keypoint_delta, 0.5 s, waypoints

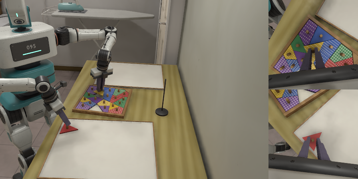R -318 770 964, 26 95 19, 61 0 -79, 24. L -188 770 1302, -14 97 18, 80 0 60, 12. Base. Camera 832, 2 51 86, 100 -4 0

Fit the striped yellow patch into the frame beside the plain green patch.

R500529501499500499499500499 L500526499490500493509500508 B500500500
